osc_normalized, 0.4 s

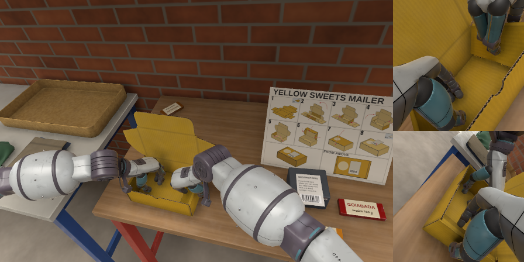R 684 -111 58, 22 -7 -97, 5 100 -6, 20, tips 22 31 152, 22 90 154, 9 54 88. L 705 57 23, 0 1 -100, -90 44 0, 26, tips 19 -34 153, 30 -80 154, 6 -83 155. Base. Camera 239 -357 835, 66 28 -69, 28 -95 -12

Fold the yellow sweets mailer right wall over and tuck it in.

[0.000, -0.017, -0.013, -0.013, 0.002, -0.008, 0.73, 0.000, 0.000, 0.000, 0.002, -0.006, 0.001, 0.000, 0.000, 0.000, 0.000, 0.000, 0.000, 0.000, 0.000, 0.000, 0.53, 0.000, 0.000, 0.000, 0.000, 0.000, 0.000, 0.000, 0.000, 0.000, 0.000, 0.000, 0.000]
